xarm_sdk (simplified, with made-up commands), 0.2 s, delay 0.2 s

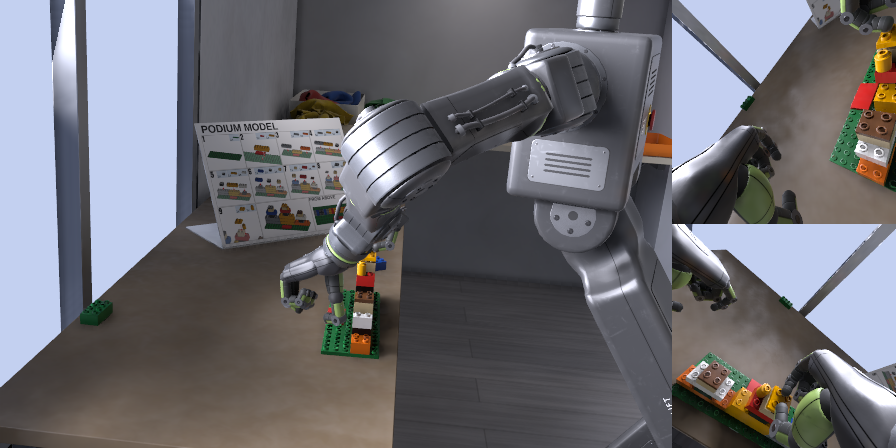R 347 36 875, 0 1 -100, 93 37 0, 3, tips 18 32 107, 18 56 108, 6 43 74, -10 40 66, -21 39 59. L 347 247 822, 0 -1 -100, -98 19 0, 26, tips 16 -19 106, 16 -76 108, 6 -43 74, -10 -40 66, -22 -39 60. Base. Camera -128 1256 1293, 39 -88 -27, -91 -42 6
right.set_servo_cartesian([346.9, 35.6, 875.3, -179.9, -0.5, 111.6])
right.set_gripper_position(28)
right.move_thumb(17.7, 31.7, 106.6)
right.move_index(18.5, 56.4, 108.1)
right.move_middle(6.4, 43.3, 73.8)
right.move_ring(-9.8, 40.1, 65.9)
right.move_little(-21.0, 39.2, 59.2)
left.set_servo_cartesian([346.9, 247.2, 822.0, 180.0, -0.3, -101.2])
left.set_gripper_position(228)
left.move_thumb(16.5, -18.7, 106.3)
left.move_index(16.4, -75.5, 107.6)
left.move_middle(6.1, -43.4, 74.1)
left.move_ring(-9.9, -39.7, 65.6)
left.move_little(-21.7, -38.7, 60.0)
base.move(0.0, 0.0, 0.0)

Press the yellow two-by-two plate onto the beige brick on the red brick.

right.set_servo_cartesian([344.8, 35.2, 862.2, -179.9, -0.5, 111.6])
right.set_gripper_position(0)
right.move_thumb(17.7, 38.0, 106.7)
right.move_index(19.5, 51.4, 108.1)
right.move_middle(6.4, 43.3, 74.0)
right.move_ring(-9.9, 40.3, 66.5)
right.move_little(-20.7, 39.3, 59.3)
left.set_gripper_position(226)
left.move_thumb(16.4, -18.9, 106.2)
left.move_index(16.4, -75.6, 107.5)
left.move_middle(6.0, -43.4, 74.2)
left.move_ring(-9.9, -39.7, 65.2)
left.move_little(-21.5, -38.6, 60.0)
